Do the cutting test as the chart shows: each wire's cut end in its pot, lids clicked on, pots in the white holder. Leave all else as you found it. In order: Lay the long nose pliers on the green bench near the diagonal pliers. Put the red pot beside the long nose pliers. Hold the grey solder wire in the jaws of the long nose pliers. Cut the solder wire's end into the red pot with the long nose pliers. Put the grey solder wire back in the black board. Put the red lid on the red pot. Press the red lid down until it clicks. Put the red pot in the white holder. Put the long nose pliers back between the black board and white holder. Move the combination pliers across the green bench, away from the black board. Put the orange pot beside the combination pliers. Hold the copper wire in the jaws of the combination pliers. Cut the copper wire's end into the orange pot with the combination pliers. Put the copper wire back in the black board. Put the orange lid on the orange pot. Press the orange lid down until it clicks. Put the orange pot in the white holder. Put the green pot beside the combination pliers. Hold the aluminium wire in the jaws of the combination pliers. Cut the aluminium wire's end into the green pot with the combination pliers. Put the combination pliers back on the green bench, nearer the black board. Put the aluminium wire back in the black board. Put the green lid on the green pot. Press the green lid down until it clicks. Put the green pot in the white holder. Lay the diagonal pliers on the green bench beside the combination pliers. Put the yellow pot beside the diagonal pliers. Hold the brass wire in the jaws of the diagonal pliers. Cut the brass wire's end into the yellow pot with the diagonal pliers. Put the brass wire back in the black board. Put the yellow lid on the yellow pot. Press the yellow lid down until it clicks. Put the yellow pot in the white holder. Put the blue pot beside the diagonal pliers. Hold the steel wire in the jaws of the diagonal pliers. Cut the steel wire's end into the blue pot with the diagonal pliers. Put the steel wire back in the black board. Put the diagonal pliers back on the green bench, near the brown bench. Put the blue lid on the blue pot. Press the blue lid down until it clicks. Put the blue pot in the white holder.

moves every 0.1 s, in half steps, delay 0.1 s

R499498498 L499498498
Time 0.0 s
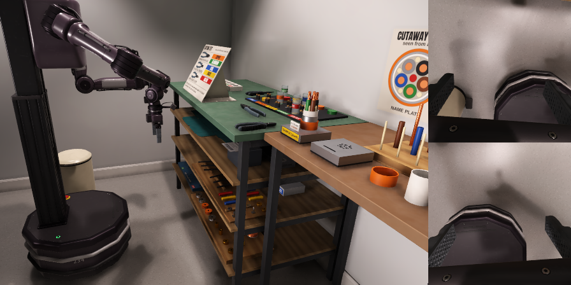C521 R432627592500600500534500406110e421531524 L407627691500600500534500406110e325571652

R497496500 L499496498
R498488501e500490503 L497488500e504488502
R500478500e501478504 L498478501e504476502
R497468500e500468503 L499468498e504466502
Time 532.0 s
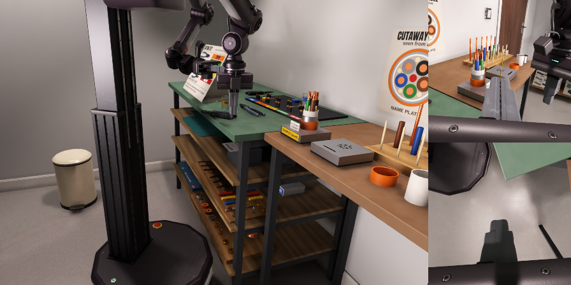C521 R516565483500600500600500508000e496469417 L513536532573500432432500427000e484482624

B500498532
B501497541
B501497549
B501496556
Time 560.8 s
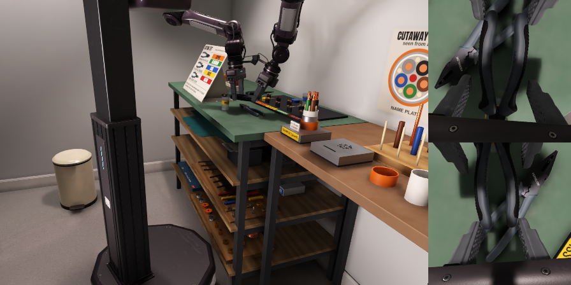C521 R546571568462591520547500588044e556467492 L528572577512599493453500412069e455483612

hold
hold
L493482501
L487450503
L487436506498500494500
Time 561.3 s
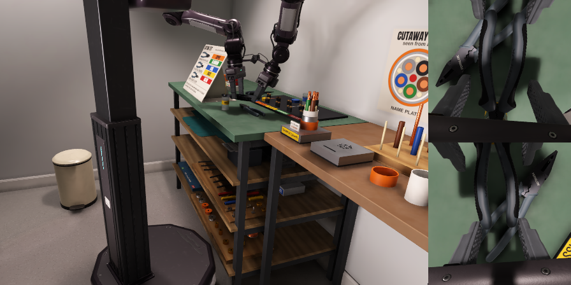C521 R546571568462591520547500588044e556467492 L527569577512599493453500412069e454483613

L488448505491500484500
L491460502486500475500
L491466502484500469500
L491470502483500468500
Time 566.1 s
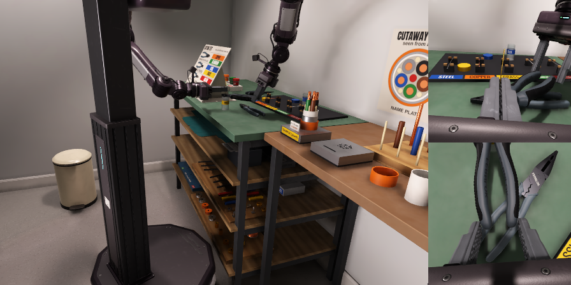C521 R546571568462591519547500588044e556467492 L515563585597501525525502403001e399509588

hold
hold
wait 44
R497496500 L499496498
R497492500 L499494498
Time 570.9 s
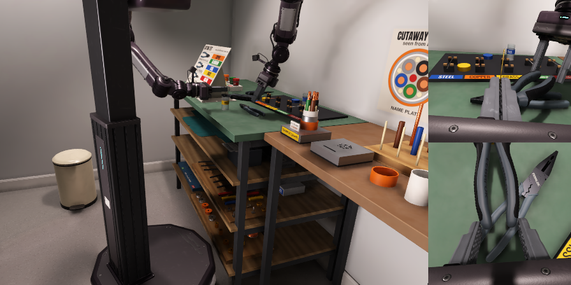C521 R546571568462591519547500588044e556467492 L515563585597501525525502403001e399509588

R499490498 L499490498
R499492498 L499490498
hold
hold
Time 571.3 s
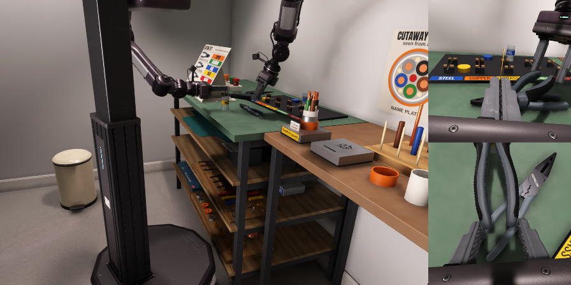C521 R546570568462591519547500588044e557467492 L515562585597501525525502403001e398509588

hold
hold
R485482486 L487482485
R472468471 L472470471
R461474457 L461476457499500498497
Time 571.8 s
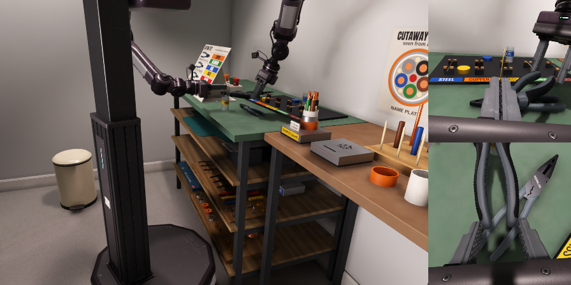C521 R544568566463591519547500588044e557466490 L514559583597501525525501403001e397508589

R453488448 L453486448
R449494447 L450494445
R450498448 L453498448
R451504450 L454502450
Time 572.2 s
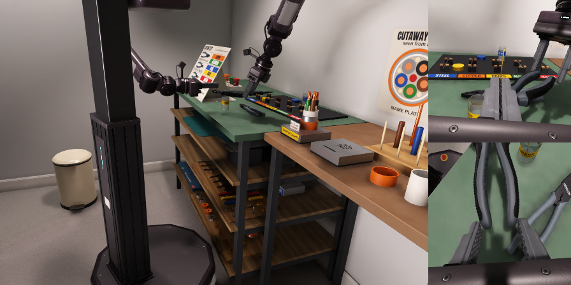C521 R534565555463591520547500588044e560465478 L504557572597501525525501403001e390507586

R453512451e499502462 L455510451e490504477
R462530459e496510480 L463530460
R474548473e492520494 L475550474
R487562485e489530509 L488562486
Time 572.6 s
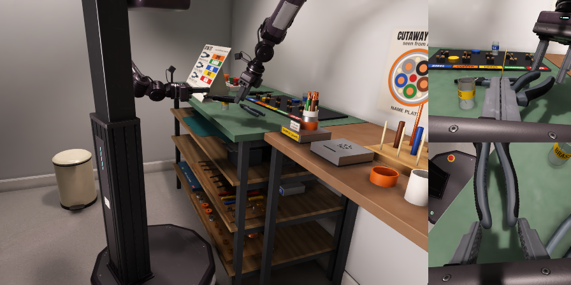C521 R525570545463591520547500588044e559467469 L495562563597500524524501403000e387507581

R496566495e487532519 L497564497
R497558500e489528520 L500558500
R497544500 L497544500
R496522498 L496524498
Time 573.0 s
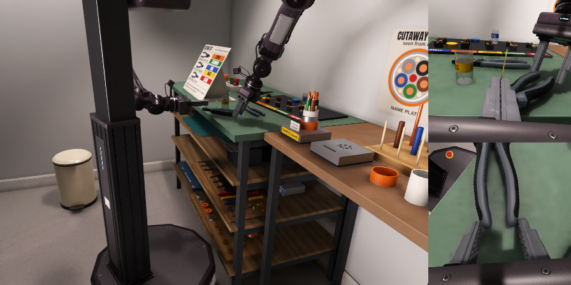C521 R525584545462591520547501588044e557473472 L494575562597500525525501403000e393512571

hold
L499500498
hold
R500500500500500500531
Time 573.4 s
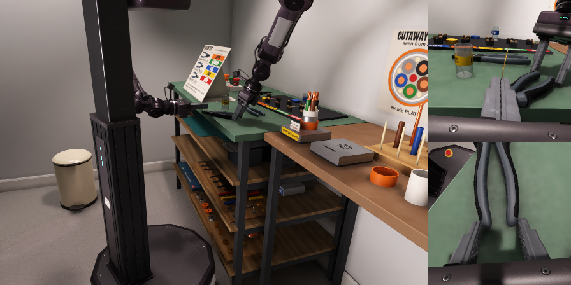C521 R524586544463591520547500588044e556475473 L494577562597500525525501403000e395513568

hold
R497498500
R497498500
hold
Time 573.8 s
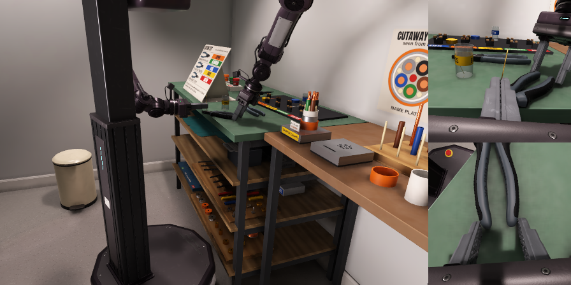C521 R524586544462591520547500588051e556475473 L494577562597500525525501403000e395513568

hold
hold
hold
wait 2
L491470505
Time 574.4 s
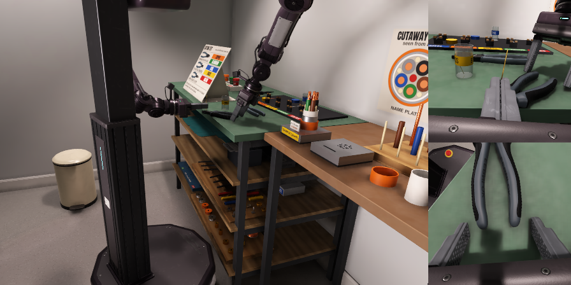C521 R524586545462591520547500588075e556475473 L494577562597500525525501403000e395513568

R499496498 L481442509
R502476499 L468432515
R505454496 L463436519
R509436495 L474460512
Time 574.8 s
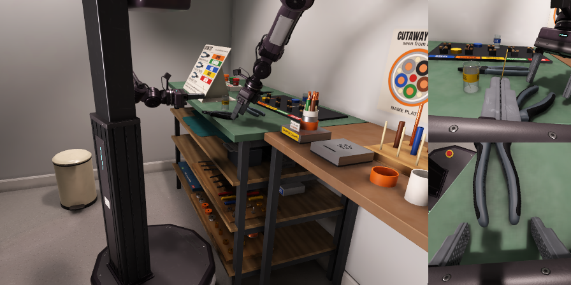C521 R525582544462591520547500588075e557474472 L490565564597501525525501403000e387508577

R509428492 L490486503
R509430492
R508438493
R505462496
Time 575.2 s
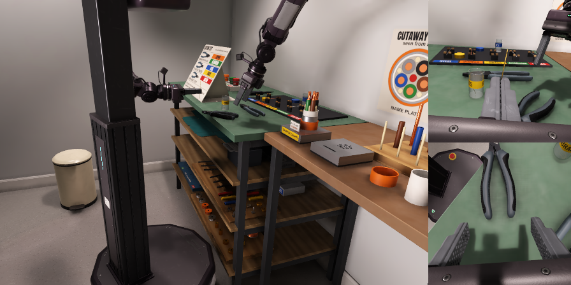C521 R527567543463591520547500588075e559467466 L487562565597500525525501403000e383505581

hold
hold
hold
hold
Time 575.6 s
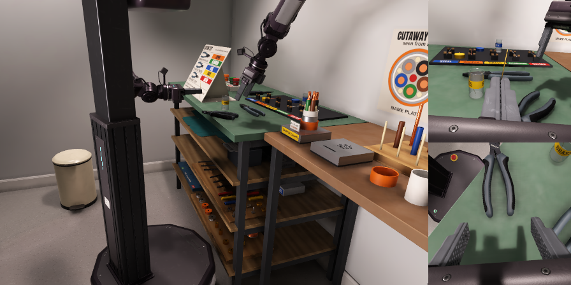C521 R528564543463591520547500588075e560464464 L488562565597500525525501403000e383505581

hold
hold
R499500498
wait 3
R494498481499514496500e499492477 L494500511497502515500
R490496461496530493500 L487502522492502531500
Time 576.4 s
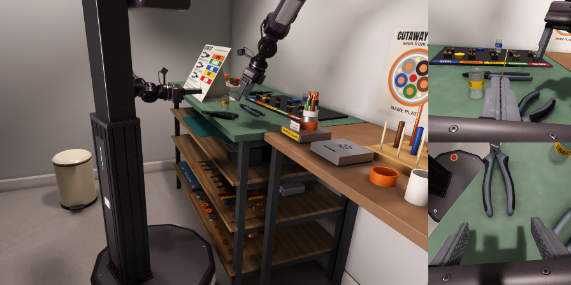C521 R528564542463591520548500588075e560464465 L488562566597502525524501403000e383505581

R487492448495534491500 L482500528492502536500
R485492436493534492500 L479498531492502536500
R484492432493534492500 L479498537492502536500e484446567
R484494429493534492500 L477498541492502536500
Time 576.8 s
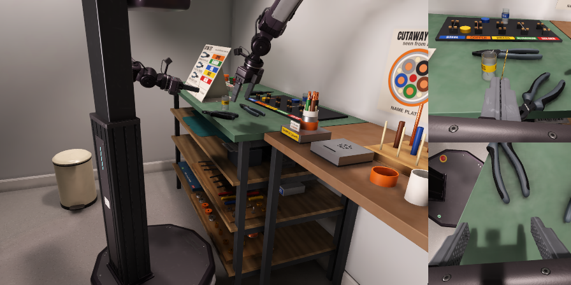C521 R525563530475594524569500572075e558462451 L484562573593530522523501403000e377496594

R484494429492534494500 L476496542492502536500
R481494429490534495500 L474494543493504535500
R481492429490534495500 L473496542493504535500
R483492428490534495500 L473496542492502536500
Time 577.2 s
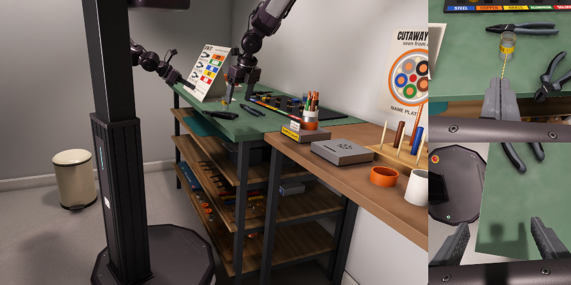C521 R522562514486596523586500551075e552459437 L478562582581555517520501402000e375482607

R483492428490534495500 L471496540492502536500
R481494426490534495500 L473494542493502535500
R481494426490534498500 L474494541493502535500
R483492428490534498500 L471494540492502536500
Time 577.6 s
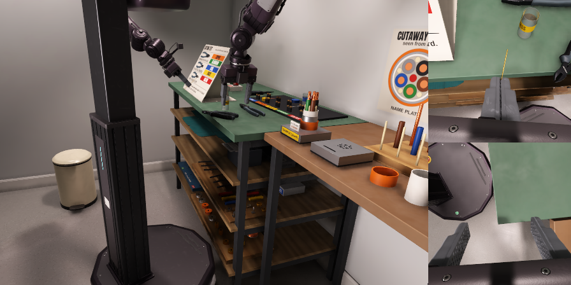C521 R518560498495598519596500527075e545454425 L473561591563576513519501402000e374467616

R483492428490534498500 L469494540493502538500
R480494428490534498500 L469494540493504538500
R479494426490534501500 L469492540493504538500
R480492428490532501500 L467492539493502538500
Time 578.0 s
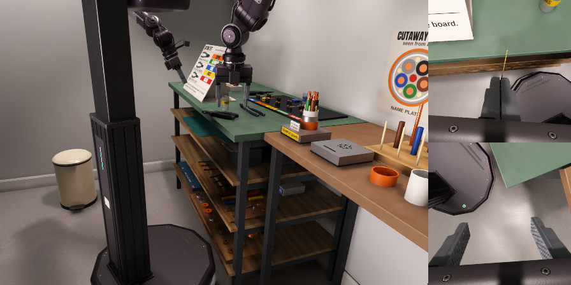C521 R514559482500599512600500501075e537446415 L466559601540591507517501401000e376457621

R481492429490532501500 L470494536493502538500
R482494433490534501500e461464476 L474496531493502538500
R483496443490534503500e469472482 L477496522493502538500
R488496458491532502500e477484488 L480496517493502535500
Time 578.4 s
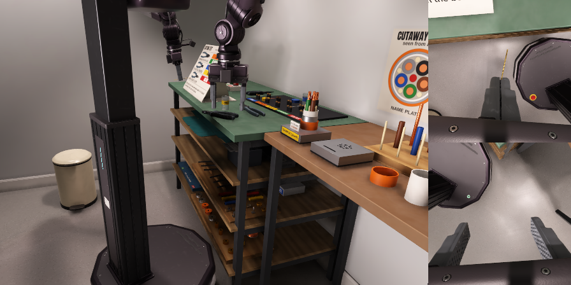C521 R511557467501600504597500475075e528437409 L460558609513599503516501401000e381462623

R493498477494520502500e490494495 L490498506494502524500
R496498493
hold
hold
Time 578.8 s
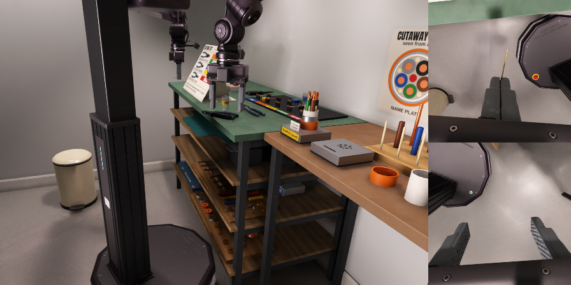C521 R510557463500600500593500463075e525434407 L459557611500600500515500401000e389469624

L497500497500500500500
R499500498
L499500498 B500500498
B500500491
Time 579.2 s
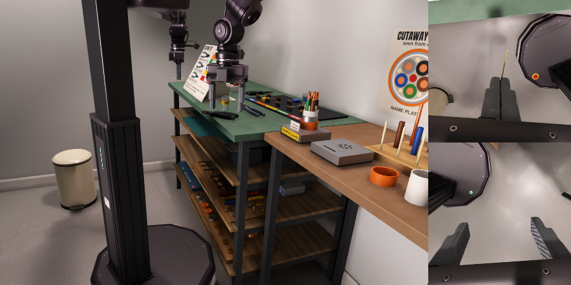C521 R510557463500600500593500463075e525434407 L458557611500600500515500401000e389469624

B500499481
B500499470
B501498461
B501498453
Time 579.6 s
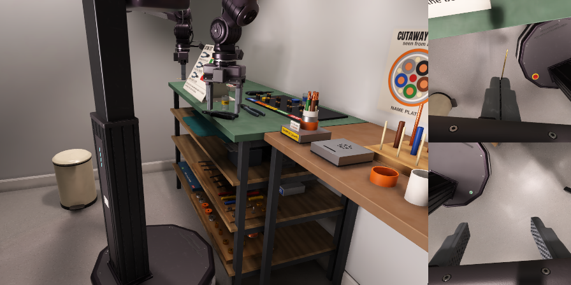C521 R507557458500600500590500457075e519434403 L466557609500600500508500400000e396469627

B501498445
B500498438
B501497433
B501497429
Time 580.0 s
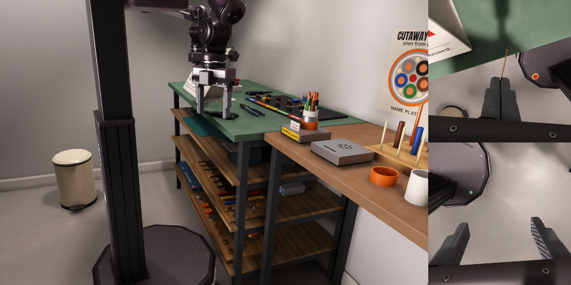C521 R498557447500600500581500442075e502434390 L485557602499600500490500400000e417469632

B501497425
B500497422
B501497421
B501497422
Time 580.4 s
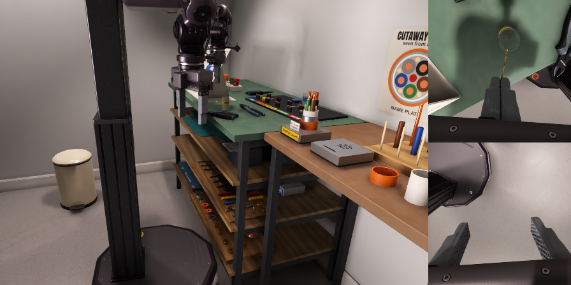C521 R484557434500600500566500424075e475434378 L507557588499600500467500406000e448469632

B501497424
B500497427
B501497432
B501497437
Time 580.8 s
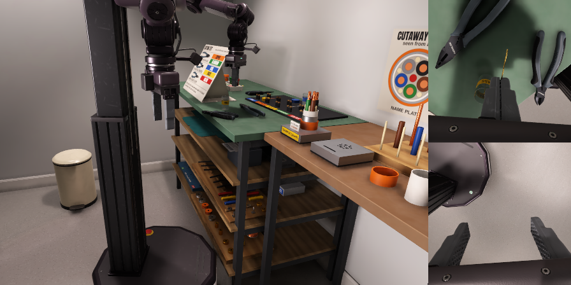C521 R467557424500600500546500411075e445434372 L525557569499600500446500416000e478469626

B501498444
B500498451
B500499459
B500499468
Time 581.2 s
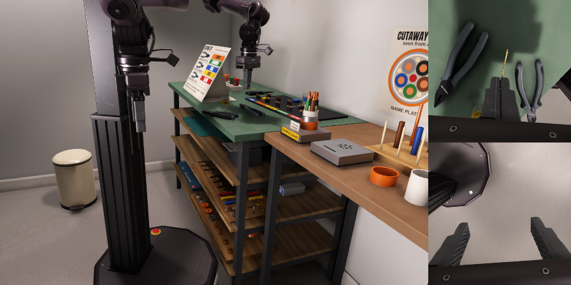C521 R454557420500600500531500405075e422434373 L535557553500600500433500426000e500469617

B500499478
B500499489
hold
hold
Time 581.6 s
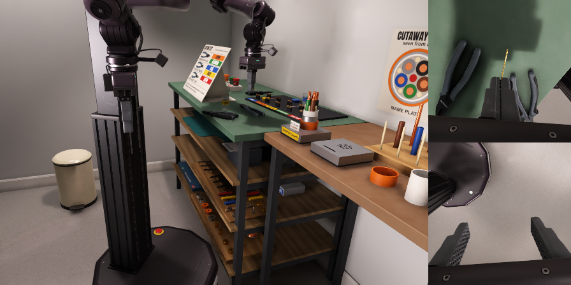C521 R449557419500600500525500403075e413434374 L538557548500600500429500430000e508469612

hold
hold
hold
hold
R530500498 L509500513500486500500
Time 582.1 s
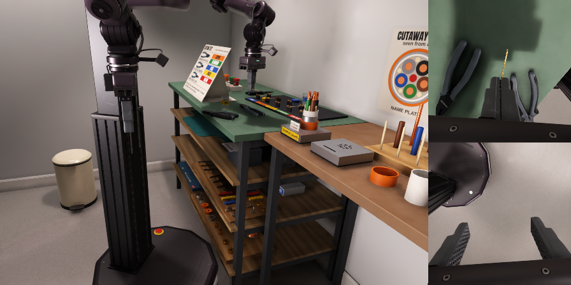C521 R449557420500600500526500403075e413434374 L538557548500600500429500430000e508469612

R566500496500502500500 L522502529500470500500
R590500494 L533506538500464500500
R598500492 L539506545500466500500
R588500492498502501500 L540506550500466500500
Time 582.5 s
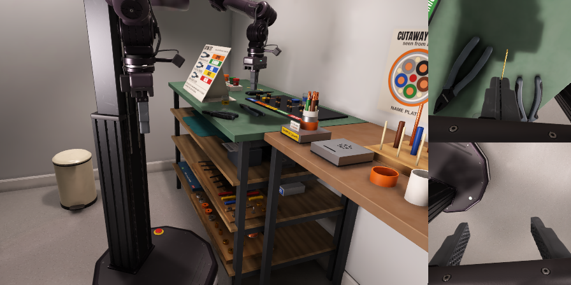C521 R462557419500600501525500403075e422442370 L542558553500600500443500418000e507467613

R568500497 L539506551500466500500
R536498498 L539504554500466497500
R508498501 L539504551500466497500
L539504551500466500500
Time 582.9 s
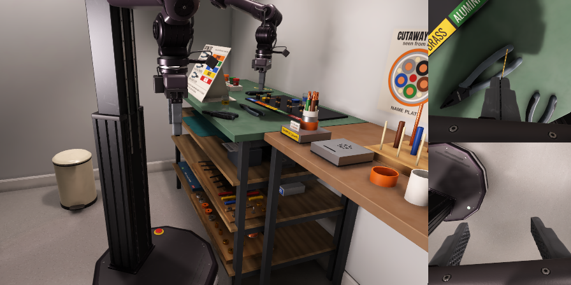C521 R478557418499600500524500403075e435449368 L552560564500600500466500406000e506464615

L540504550500466500500
L543506550500466500500
L543506550500466500500
L540504550502466499500
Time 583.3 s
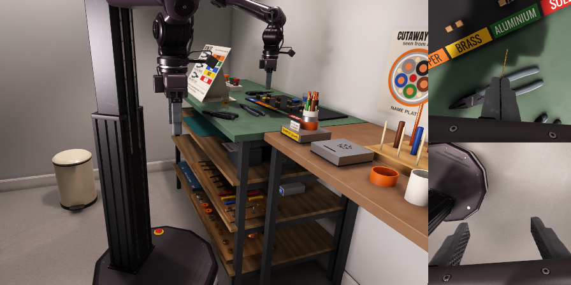C521 R477557418500600500524500403075e435450368 L561561576499600500492500400000e506464615

L537504550502466499500
L538504547499466498500
L536504545499466498500
L529504536502466499500
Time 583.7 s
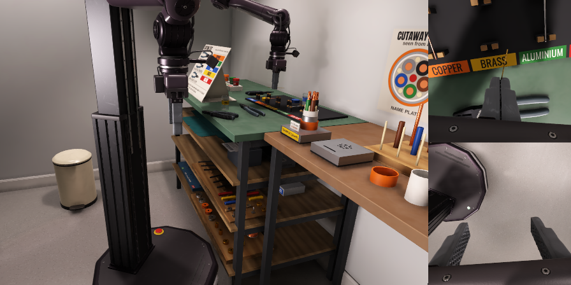C521 R477557418500600500524500403075e435450368 L571562587500600500518500402000e508466614

L522502526502468499500
L512500514502480499500
hold
L497498500500500500500
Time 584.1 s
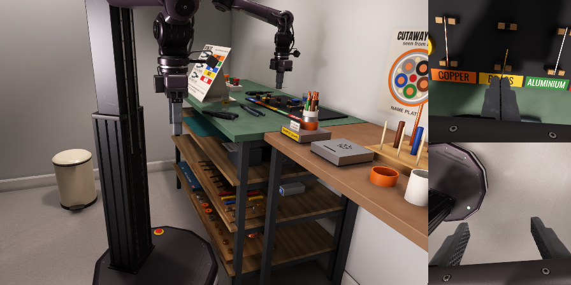C521 R478557418500600500524500403075e435450368 L576563593500600500539500408000e510468612

hold
hold
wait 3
L497496497
hold
